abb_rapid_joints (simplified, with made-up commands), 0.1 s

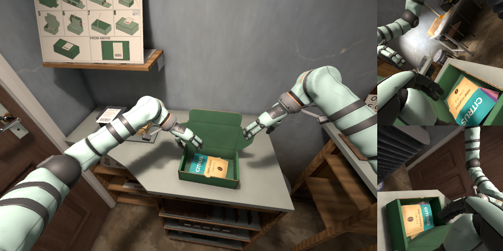R joints 67 47 -32 81 139 -112 -41, 540 -159 1005, 20 11 -97, -43 90 1, 67, tips 13 -1 104, 17 79 105, 4 79 105. L joints 60 39 -39 83 124 -86 -40, 526 66 922, 10 -22 -97, 22 96 -19, 50, tips 13 -8 104, 18 -71 105, 3 -71 105. Torso joints 235. Base. Head 8 34. Camera 153 11 1367, 74 11 -66, 14 -99 -2
T_ROB_R: MoveAbsJ [66.6,47.0,-31.8,80.6,138.9,-112.0,-40.6], v10, fine, tool0;
T_ROB_R: g_MoveTo 67.4;
T_ROB_R: Set_thumb [12.8,-0.7,104.4];
T_ROB_R: Set_index [17.3,79.3,105.4];
T_ROB_R: Set_middle [3.6,79.2,105.1];
T_ROB_L: MoveAbsJ [59.5,38.9,-38.7,83.1,123.9,-85.6,-40.2], v10, fine, tool0;
T_ROB_L: g_MoveTo 49.9;
T_ROB_L: Set_thumb [12.5,-8.4,104.4];
T_ROB_L: Set_index [17.8,-71.1,105.3];
T_ROB_L: Set_middle [3.0,-70.9,105.1];
Set_torso [235.1];
Set_base [0.0,0.0,0.0];
Set_head [7.9,33.8];

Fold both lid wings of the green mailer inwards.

T_ROB_R: MoveAbsJ [73.4,40.0,-33.9,67.7,140.1,-117.2,-47.6], v600, fine, tool0;
T_ROB_R: g_MoveTo 67.5;
T_ROB_R: Set_thumb [12.9,-0.3,104.4];
T_ROB_R: Set_index [17.3,79.6,105.4];
T_ROB_R: Set_middle [3.6,79.0,105.1];
T_ROB_L: MoveAbsJ [66.2,41.8,-38.6,80.5,134.5,-97.3,-43.5], v300, fine, tool0;
T_ROB_L: g_MoveTo 59.8;
T_ROB_L: Set_thumb [12.6,-3.5,104.2];
T_ROB_L: Set_index [17.7,-75.4,105.2];
T_ROB_L: Set_middle [3.0,-75.4,104.9];
